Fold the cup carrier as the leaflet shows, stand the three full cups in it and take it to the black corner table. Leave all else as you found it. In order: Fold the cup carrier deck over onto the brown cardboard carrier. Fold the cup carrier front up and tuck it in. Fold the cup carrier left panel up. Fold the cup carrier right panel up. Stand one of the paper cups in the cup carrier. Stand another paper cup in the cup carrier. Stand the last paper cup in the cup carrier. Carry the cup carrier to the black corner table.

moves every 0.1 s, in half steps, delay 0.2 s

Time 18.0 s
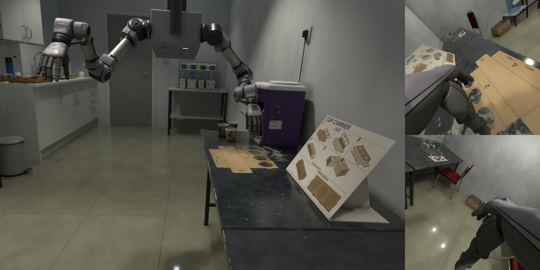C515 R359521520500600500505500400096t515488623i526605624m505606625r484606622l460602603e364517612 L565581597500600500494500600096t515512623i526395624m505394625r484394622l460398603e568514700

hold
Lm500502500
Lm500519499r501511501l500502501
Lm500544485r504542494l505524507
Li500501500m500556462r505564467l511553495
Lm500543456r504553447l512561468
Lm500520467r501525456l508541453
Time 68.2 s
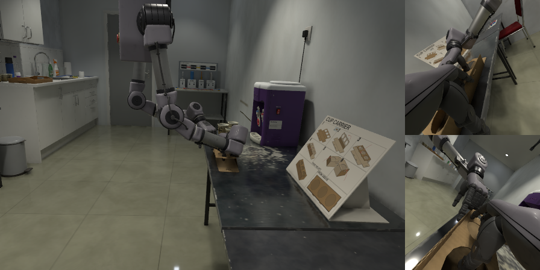C515 R526604570488590541481457588063t511492623i525595627m505544574r489540566l473538559e470550503 L509603583513598482440522577070t515512623i526398626m505456574r489460566l473463560e414550602

Rt511500500i501508498 Li502483492
Rt511500501 Li502482492
Rt510500500
Ri500501500 Li502482492
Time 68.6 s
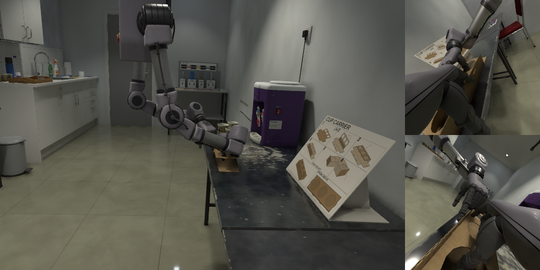C515 R526604571488590541481457588067t515492623i526604625m505544574r489540566l473538559e470550503 L510603583513598483440522577070t515512623i526398625m505456574r489460566l473463560e414550602

hold
Rt506499500
hold
Rt504499500
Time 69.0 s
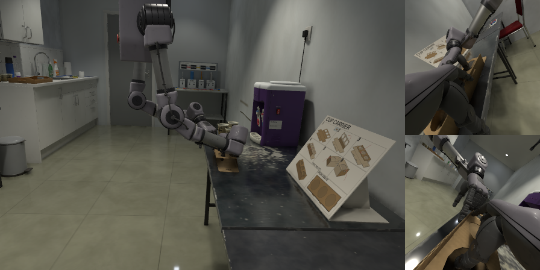C515 R526604570487590541481457588067t518493623i526605625m505544574r489540566l473538559e470550503 L510603583513598483439522577072t515512623i526394624m505456574r489460566l473463560e414550602

hold
Rt503499500
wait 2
Rt502499500
Li501487494
hold
Rt502499500
hold
Rt501499500
hold
Li501487494
Li501488494
Li501489495
Li501490496
Rt501499501 Li501492497
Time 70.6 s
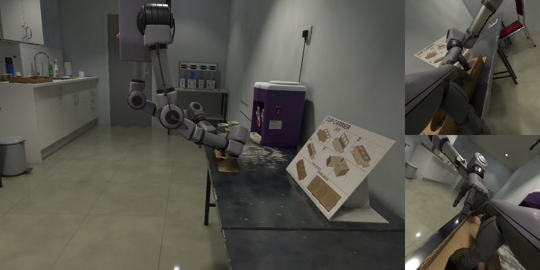C515 R525604570487590541482457588066t516493623i526605625m505544574r489540566l473538559e470550503 L510603583513598483439522576072t515512623i526395624m505456574r489460566l473463560e414550602

Li500494498
Li500496499
Li500498499
Li500499500
Rt500498499 Li500499500
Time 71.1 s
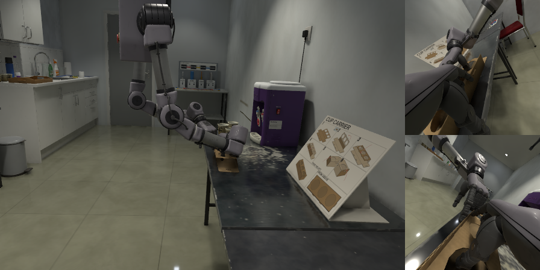C515 R526604570487590541482457588066t516494624i526605625m505544574r489540566l473538559e470550503 L510603583513598483439522576071t515512623i526396624m505456574r489460566l473463560e414550602

Li500501500
Li500502500
Li500502501
Li500503501
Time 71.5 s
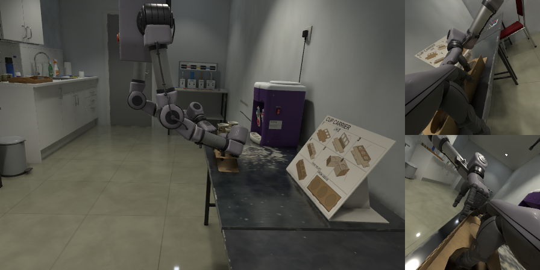C515 R526604570487590541482457588065t516494623i526605625m505544574r489540566l473538559e470550503 L510603582514597482439522576070t515512623i526399625m505456574r489460566l473463560e414550602

hold
Li500503501
hold
Li500501500
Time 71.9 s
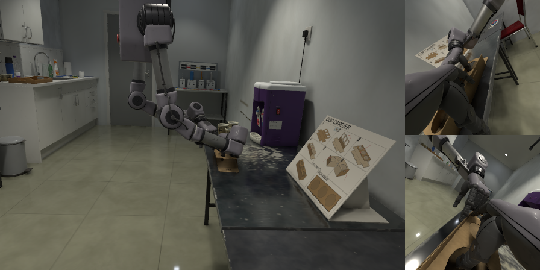C515 R526604570487590541482457588065t517494623i526605625m505544574r489540566l473538559e470550503 L511602583514597482439522576067t515512623i525404626m505456574r489460566l473463560e414550602

hold
Rt499498500
Li500498500
Li500498500
Li500499500
hold
Li500499500
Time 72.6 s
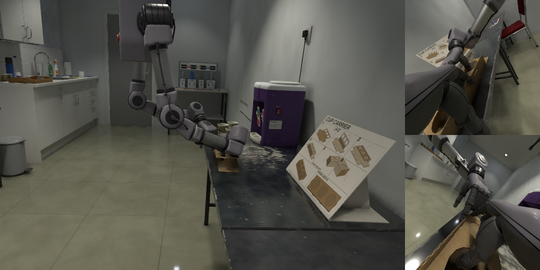C515 R526604570487590541482457588065t516494623i526605625m505544574r489540566l473538559e469550503 L511603583514597483439522576067t515513623i525405627m505456574r489460566l473463560e414550602

hold
Rt499498500 Li500498500
Li500498499
Li500497499
hold
Rt498498500
Li500497499
L497500501
hold
hold
Li500498500
Li500499500
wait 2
Li500499500
hold
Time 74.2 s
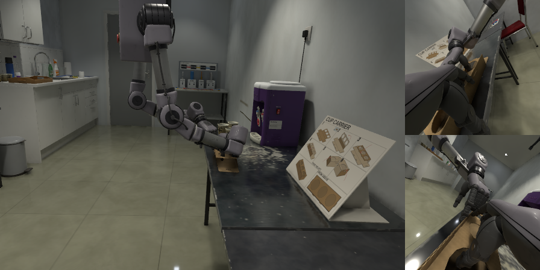C515 R525604570487590541482457588065t516494624i526605625m505544574r489540566l473538559e469550503 L511602582514597483439522576067t515513623i525405627m505456574r489460566l473463560e414550602

Li500499500
Li500499500
Li500499500
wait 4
Rt498498499
Li500498499
hold
Rt499499500
hold
Li500498500
hold
Li500499500
hold
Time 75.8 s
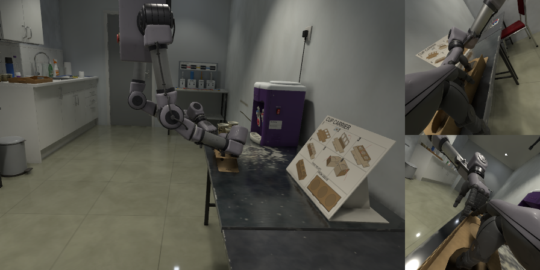C515 R525604570487590541482457588065t516495624i526605625m505544574r489540566l473538559e469550503 L511602582514597482439522576067t515513623i525405627m505456574r489460566l473463560e414550602

Rt499498500
hold
Rt499498499
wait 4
Li500499500
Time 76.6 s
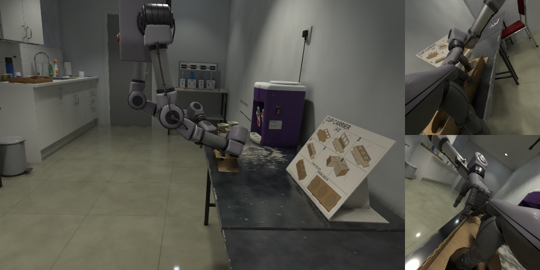C515 R526604570487590541482457588065t516494623i526605625m505544574r489540566l473538559e469550503 L511602582514597482439522576067t515513623i525405627m505456574r489460566l473463560e414550602

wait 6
Li500498500
hold
Li500498499
Li500498499
Li500497499
Li500496499
hold
hold
hold
R488526507
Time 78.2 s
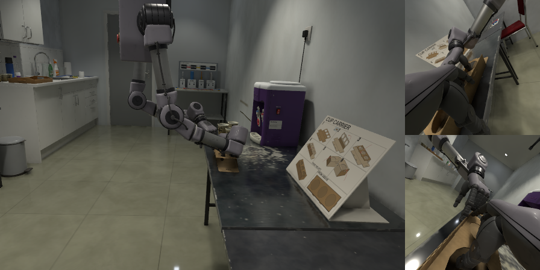C515 R525604570487590541482457588065t516494623i526605625m505544574r489540566l473538559e469550503 L511603583514597483439522576067t515513623i525404626m505456574r489460566l473463560e414550602

R486532507509502501500 Li500498500
R487532506511504502500 L502500504500502500500
R487530506514506504500t498498500 L506502506500504500500
R488530507516506505500 L509502508500504500500
R488530507517506504500 L511500509500504500500i500496499
R489528505517508504500 L512500510500504500500
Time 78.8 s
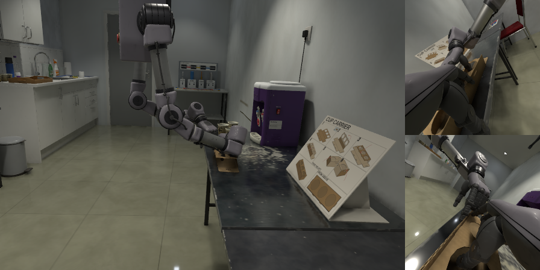C515 R526604570488590542484457589064t516495623i526605625m505544574r489540566l473538559e468550503 L511603582514597482440523577067t515513623i525405627m505456574r489460566l473463560e415550602

R489528505518508505500 L515500510i500495498
R491528506518506505500t501496500 L515500510502502501500i500494498
R489528502517506504500 L511500505502502501500
Rt502493500 L511500505500502500500
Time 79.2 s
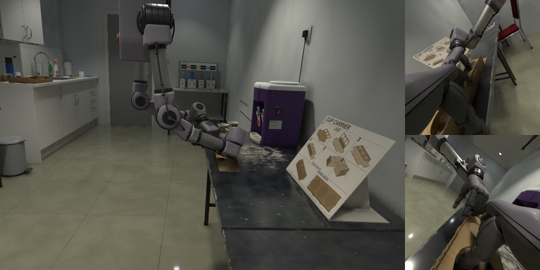C515 R526604570490589545489454588061t514499623i526605625m505544574r489540566l473538559e467550502 L513603584513597481443523579066t515513623i525406627m505456574r489460566l473463560e418551604

Rt503493500
hold
Rt504492499i500501500 Li500494499
Rt505492499
